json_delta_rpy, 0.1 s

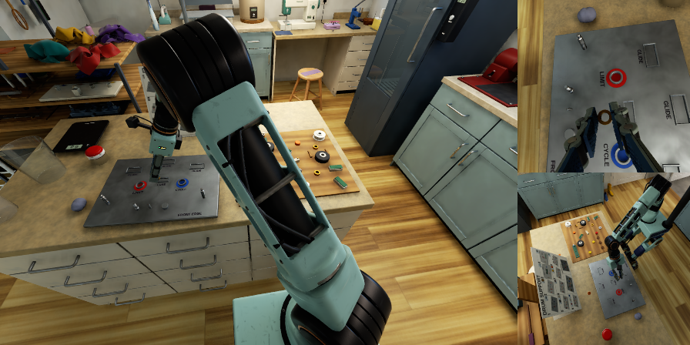R 498 394 100, -6 46 -89, 99 12 0, 21. Base. Camera -2 123 611, 66 -10 -74, -15 -99 0

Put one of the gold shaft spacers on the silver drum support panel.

{"arm": {"position": {"x": -5.4, "y": 21.1, "z": 2.6}, "grip": 0.11}}
